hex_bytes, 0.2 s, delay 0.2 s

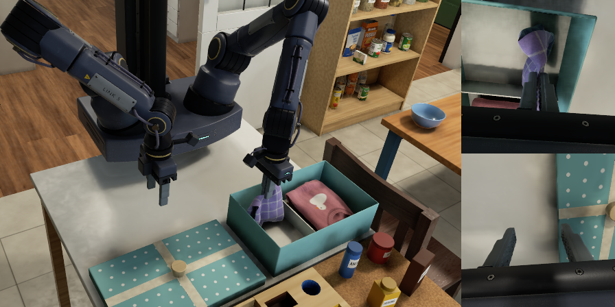R -105 793 909, -1 100 0, 54 1 -84, 60. L 180 821 973, 0 100 0, -58 0 82, 3. Base. Camera 945, 6 58 81, 99 -10 0

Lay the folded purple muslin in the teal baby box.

80080080080080080075080778288081E7FB802FFF800800800
